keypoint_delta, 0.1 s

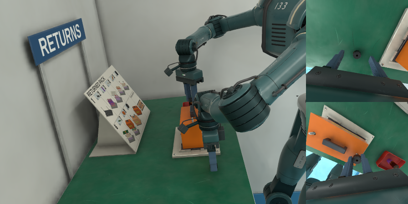R 87 443 1212, 0 100 1, -58 -1 82, 24. L 110 560 927, 0 100 0, 12 -1 99, 76. Base. Camera 593, -5 34 94, 99 15 0

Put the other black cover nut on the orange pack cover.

R500505500496500506504500494 L500505500500500500500500500
